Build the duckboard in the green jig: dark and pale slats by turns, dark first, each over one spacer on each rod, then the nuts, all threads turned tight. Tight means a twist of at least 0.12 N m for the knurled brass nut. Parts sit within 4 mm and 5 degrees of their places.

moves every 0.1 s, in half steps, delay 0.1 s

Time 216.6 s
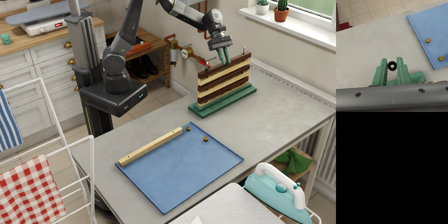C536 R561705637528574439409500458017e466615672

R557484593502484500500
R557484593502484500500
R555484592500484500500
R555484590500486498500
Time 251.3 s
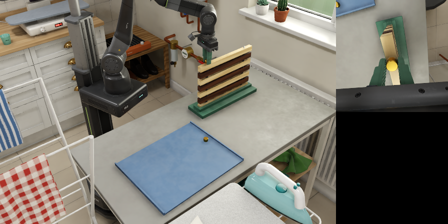C536 R536706641500600500458500591021e454609662

R496498501500612500500
R496498501500612500500
R498498500500612500500
R498498498502612500500
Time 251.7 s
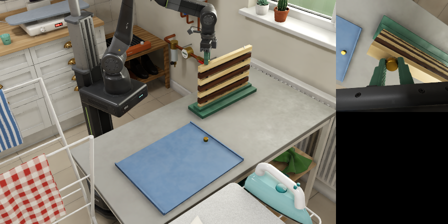C536 R536706641500600500540500592021e454609662

R498498498500612500500
R496498501500612500500
R496498501500612498500
R498498500500612500500
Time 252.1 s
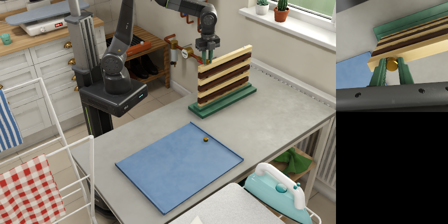C536 R536707641500600500595500532021e454609662

R498498498500612500500
R498498500500612500500
R498498500500612500500
R498498500500610498500
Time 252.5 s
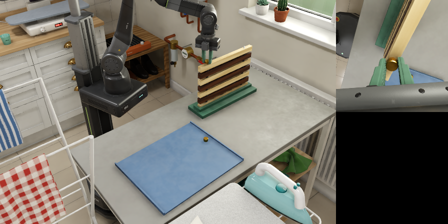C536 R536707641500600500587500451021e454609662

R498498500500600500500
R498498500500586500510
R498498500500558500509
R498498500500530500500
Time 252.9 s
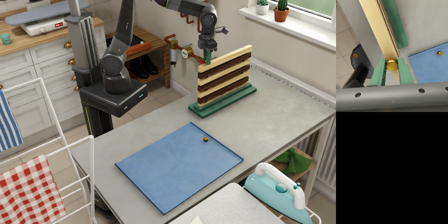C536 R536707641500600500526500403021e454609662

R498498500500512500500
hold
hold
hold
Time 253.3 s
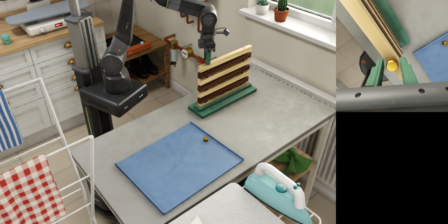C536 R536706641500600500517500401030e454609662

hold
R496500499500454498500
R496500499500408498500
R498498500500390500500
R500498500500388500500
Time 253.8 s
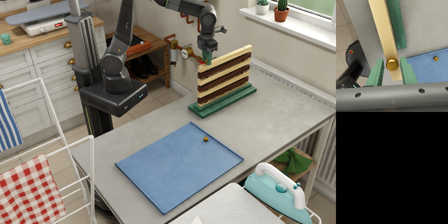C536 R536707641500600500557500418030e454609662

R498498500500388500500
R496498499500388500500
R498498500500388500500
R498500500500388500500
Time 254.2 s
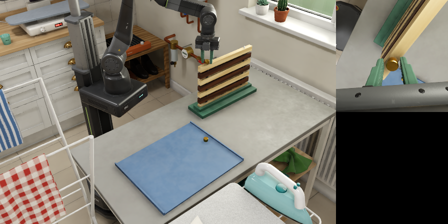C536 R536707641500600500599500488030e454609662

R498500500500388500500
R498498498500388500500
R498498498500388500500
R498498500500388500500
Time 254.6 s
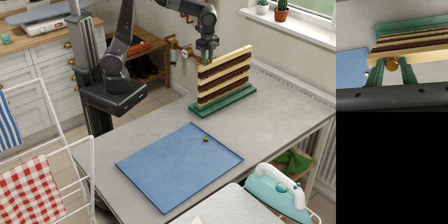C536 R536707641500600500575500566030e454609662

R498498500500388500500
R498498500500388500500
R496500499500388500500
R496500499500388500500
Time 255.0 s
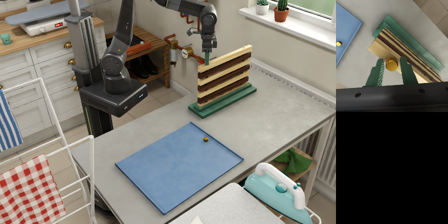C536 R536706641500600500502500600030e454609662

R498498500500388500500
R498498500500388500500
R498500500500388498500
R498500498500388498500
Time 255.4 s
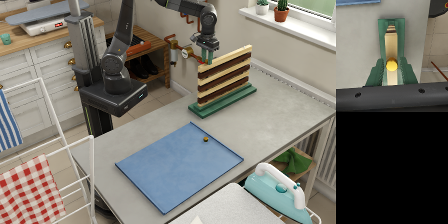C536 R536707641500600500420500560030e454609662

R498498500500388500500
R498498500500388500500
R498498500500388500500
R496498499500388500500
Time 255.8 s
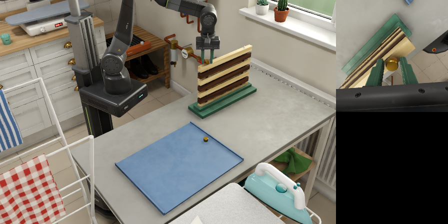C536 R536707641500600500400500491030e454609662

R498498498500388498500
R498498500500390498500
R498498500500400500500
R498500500500416500486
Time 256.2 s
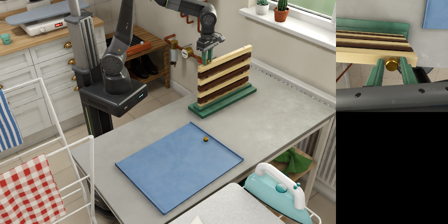C536 R536706641500600500439500421030e454609662

R498500498500442500500
R496498501500468500500
R498498500
hold
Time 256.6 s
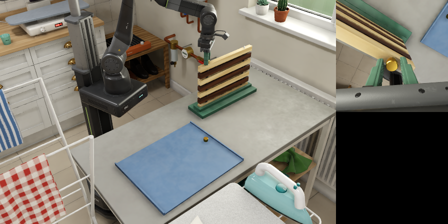C536 R536707641500600500472500404030e454609662

hold
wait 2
R496498501500500500493
R496498501500500500504
hold
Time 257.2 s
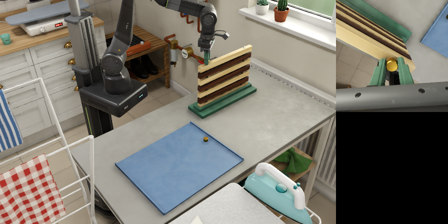C536 R536707641500600500472500404021e454609662

R498498498
hold
R498498498500516500500
R496498501500560500500
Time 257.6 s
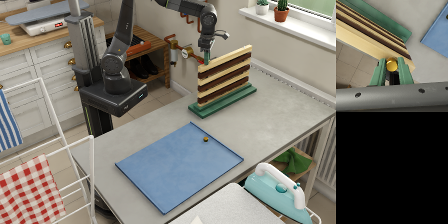C536 R536707641500600500468500405021e454609662

R496498501500596500500
R498498500500610500500
R498498498500612500500
R498498498500612500500
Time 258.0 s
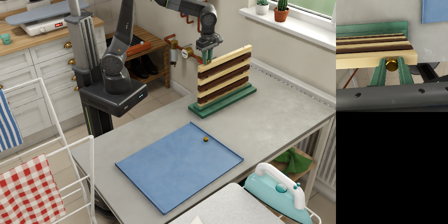C536 R536707641500600500416500446021e454609662

R496498501500612500500
R496498501500612500500
R498498500500612500500
R498498498500612500500
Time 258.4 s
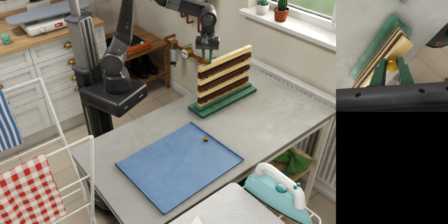C536 R536707641500600500403500526021e454609662

R498498500500612500500
R498498500500612500500
R498498500500612500500
R498498500500612500500
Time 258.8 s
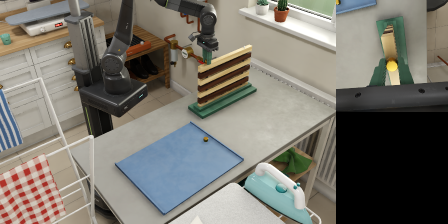C536 R536707641500600500455500589021e454609662

R498498500500612500500
R498498500500612500500
R498498500500612500500
R498498500500612500500
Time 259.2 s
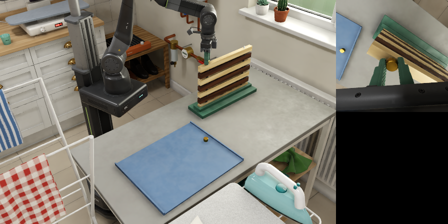C536 R536707641500600500536500593021e454609662

R498498500500612500500
R498498498500612500500
R498498498500612500500
R496498501500612500500
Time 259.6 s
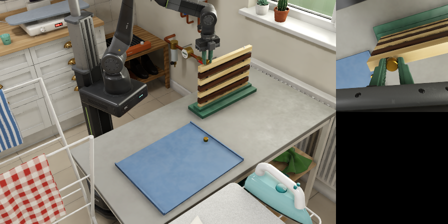C536 R536707641500600500593500536021e454609662

R496498501500612498500
R498498500500612498500
R498498498500612500500
R498500498500612500500
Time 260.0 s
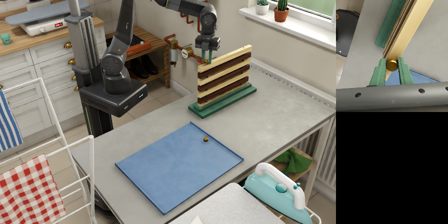C536 R536707641500600500589500455021e454609662

R498498498500608500500
R496498501500596500500
R496498501500578500510
R496498501500550500509
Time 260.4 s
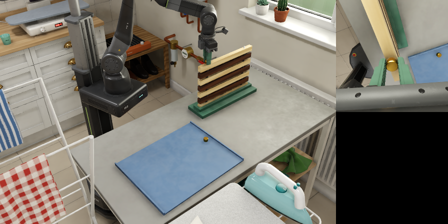C536 R536707641500600500534500406021e455609662

R498498498500524500500
R498498498500508500500
hold
hold
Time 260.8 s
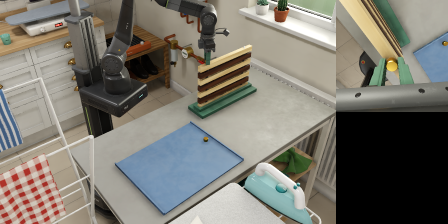C536 R536707641500600500517500402021e455609662

hold
hold
hold
hold
R496500501500454498500
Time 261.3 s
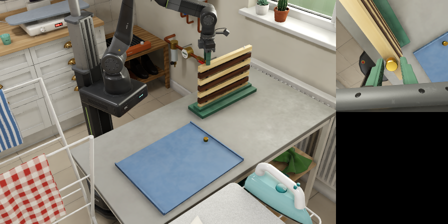C536 R536707641500600500517500402030e455609662

R496500501500408498500
R498498500500390500500
R500498500500388500500
R498498500500388500500
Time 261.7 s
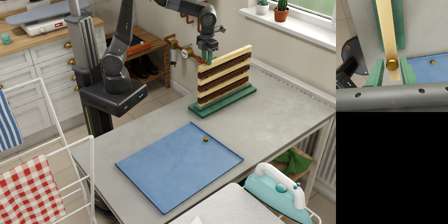C536 R536707641500600500566500425030e454609662

R496498499500388500500
R498498498500388500500
R498500500500388500500
R498500500500388500500
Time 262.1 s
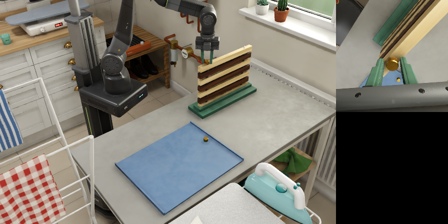C536 R536707641500600500600500498030e454609662

R498498500500388500500
R498498500500388500500
R498498500500388500500
R498500498500388500500
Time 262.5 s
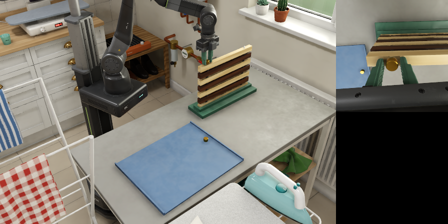C536 R536707641500600500568500573030e454609662

R498500498500388500500
R496498501500388500500
R496498501500388500500
R498498500500388498500
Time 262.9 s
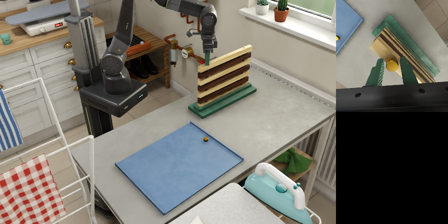C536 R536707641500600500491500600030e454609662

R498500498500388498500
R498498498500388500500
R498498500498388500500
R498498500500388500500
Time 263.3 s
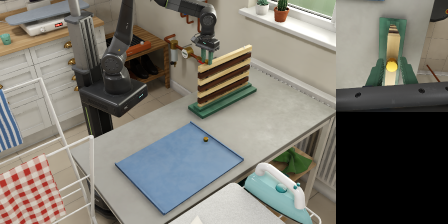C536 R536707641500600500414500551030e454609662

R496498501500388500500
R498498498500390500500
R498500500500388498500
R498500500500388498500
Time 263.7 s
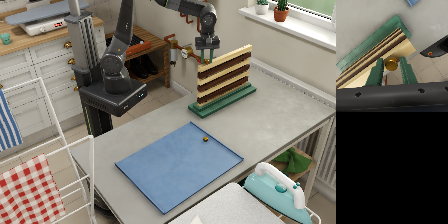C536 R536707641500600500402500481030e454609662

R498498500500390500500
R498498498500400500500
R498500498500416500486
R496498501500442500500
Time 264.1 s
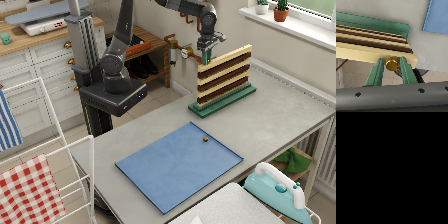C536 R536707641500600500446500416030e454609662

R498498500500468500500
hold
hold
R498498500500500500500
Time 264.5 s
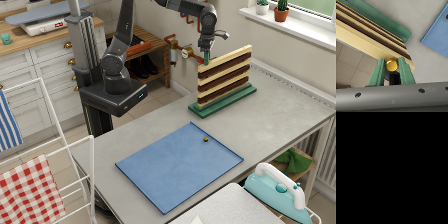C536 R536707641500600500472500404021e455609662

hold
R498498500500500498493
R498498500500500498504
hold
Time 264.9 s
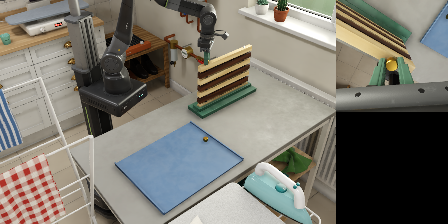C536 R536707641500600500472500404021e454609662

hold
R498498500500546500500
R498498500500592500500
R498498500500610500500
R498498500500612500500
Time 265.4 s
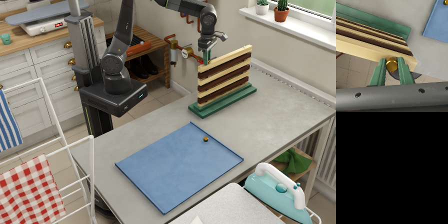C536 R536707641500600500442500419021e454609662

R498498500500612500500
R498498500500612500500
R498498498500612500500
R498498500500612500500
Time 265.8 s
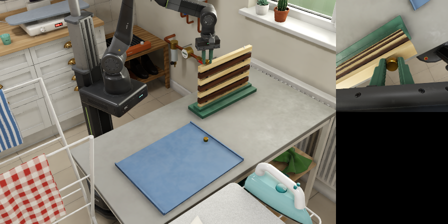C536 R536707641500600500401500488021e454609662

R496498501500612500500
R496498501500612500500
R498498498500612500500
R498498498500612500500
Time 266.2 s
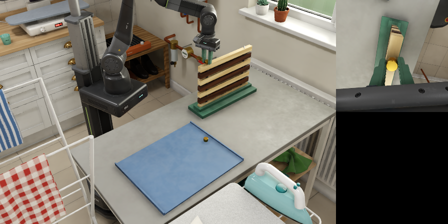C536 R536707641500600500432500574021e454609662

R498498500500612500500
R496498501500612500500
R498498500500612500500
R498498498500612500500
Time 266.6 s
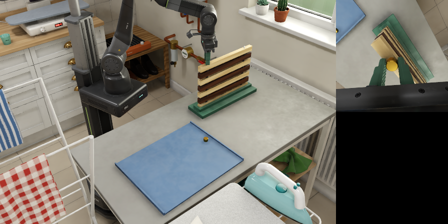C536 R536707641500600500499500600021e454609662

R498498498500612500500
R496498501500612500500
R496498501500612498500
R498498500500612500500
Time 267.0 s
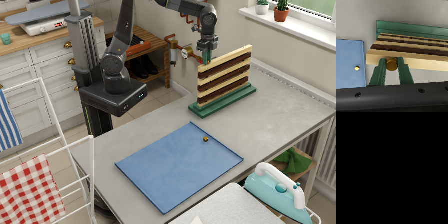C536 R536707641500600500574500568021e455609662

R498498498500612500500
R498498498500612500500
R496498501500612500500
R498498500500612500500
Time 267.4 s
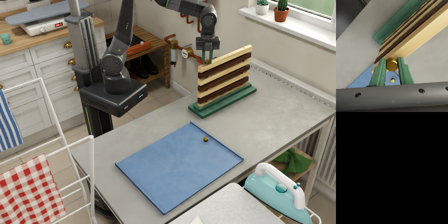C536 R536707641500600500600500491021e455609662

R498498500500612500500
R498500500500610500500
R498498500500600500500
R498498500500586500510
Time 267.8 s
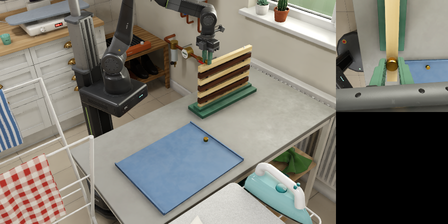C536 R536707641500600500560500420021e455609662

R498498500500558500509
R498498500500532500500
hold
hold
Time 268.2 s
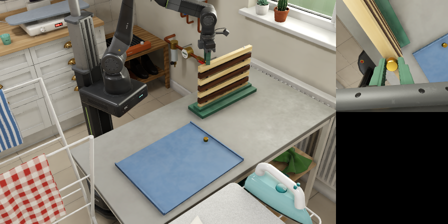C536 R536707641500600500518500402021e455609662

R496500501500500500500
R496500499
hold
hold
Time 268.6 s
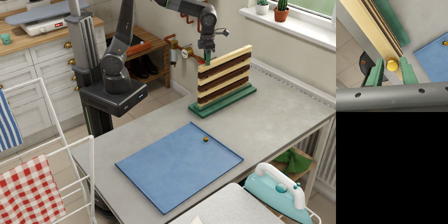C536 R536707641500600500517500401030e454609662

R498498500
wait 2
R498498500500454500500
R498498500500408500500
R498500498500390500500
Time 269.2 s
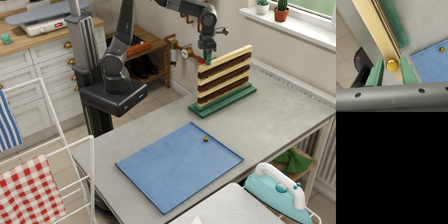C536 R536707641500600500539500408030e455609662

R498500498500388500500
R498498500500388500500
R498498500500388500500
R496498501500388500500
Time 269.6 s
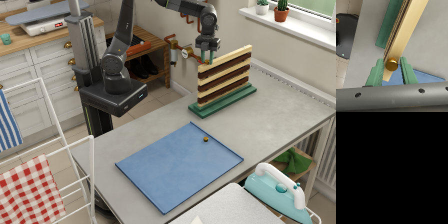C536 R536707641500600500595500467030e455609662

R496500499500388500500
R498498498500388500500
R498498500500388500500
R498498500500388500500
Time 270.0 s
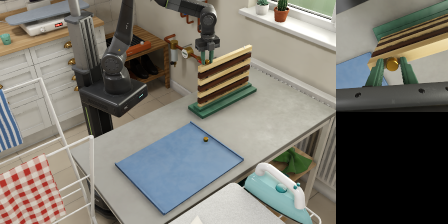C536 R536707641500600500587500548030e454609662

R498500500500388500500
R498498498500388500500
R498498498500388500500
R498498500500388500500
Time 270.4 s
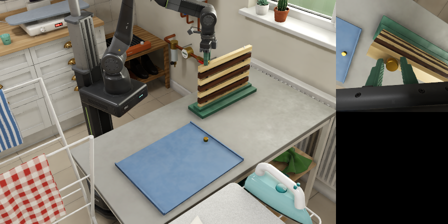C536 R536707641500600500522500597030e454609662

R498500500500388500500
R498500500500388500500
R498498500500388500500
R498498500500388500500
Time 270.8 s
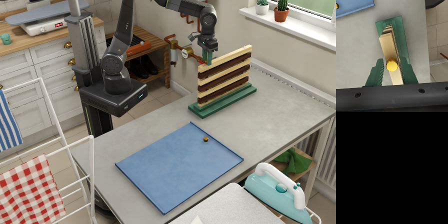C536 R536707641500600500442500582030e454609662

R496498501500388500500
R496500499500388500500
R498498498500388500500
R498498500500388498500
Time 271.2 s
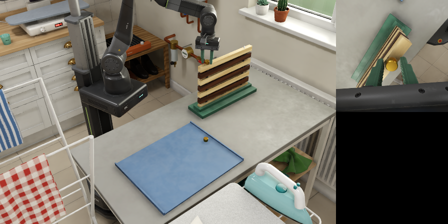C536 R536707641500600500401500512030e454609662

R498498500500388498500
R498500500500388500500
R498500498500390500500
R498498498500400500500
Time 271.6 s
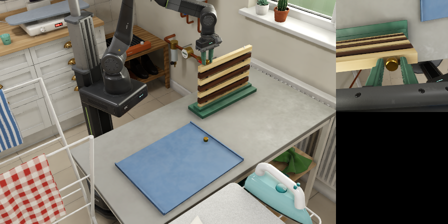C536 R536707641500600500425500434030e455609662

R496498501500416500486
R498498500500442500500
R498498500500468498500
hold
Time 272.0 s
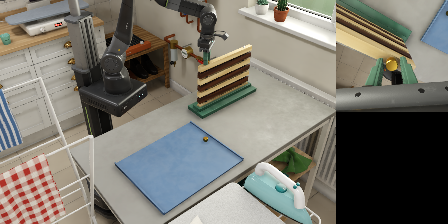C536 R536707641500600500469500405025e455609662

R496500501500498500500
hold
R498500498500500500493
R498500498500500500504
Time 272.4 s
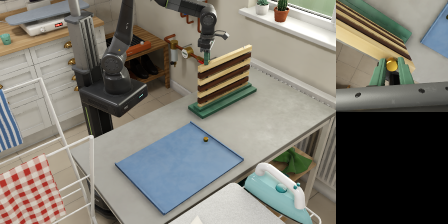C536 R536707641500600500472500404021e454609662

hold
hold
R496500501500546500500
R498500500500592500500
